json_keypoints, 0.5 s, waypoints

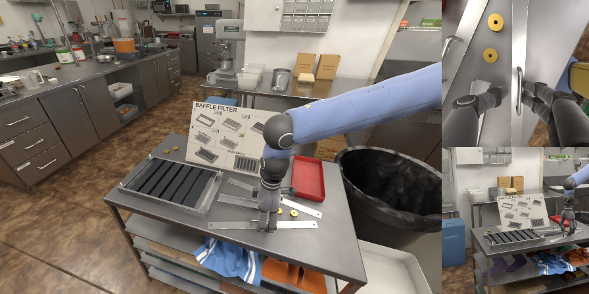R 520 -226 29, -1 1 -100, -98 19 1, 24, tips 0 -24 176, 15 23 178, -15 22 178. Head -9 35. Camera 143 -20 635, 80 -12 -58, -15 -99 0
{"arm": {"points": [520.9, -226.8, 149.0, 541.3, -230.1, 28.7, 498.1, -221.8, 29.2], "thumb": [0.0, -24.1, 176.5], "index": [15.2, 22.6, 177.8], "middle": [-15.2, 22.2, 177.9]}, "head": [-0.154, 0.617]}

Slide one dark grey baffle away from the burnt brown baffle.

{"arm": {"points": [528.7, -217.9, 194.7, 549.5, -220.0, 74.5, 505.7, -213.6, 75.0], "thumb": [0.0, -24.1, 176.1], "index": [15.2, 22.7, 177.7], "middle": [-15.2, 22.7, 177.7]}}
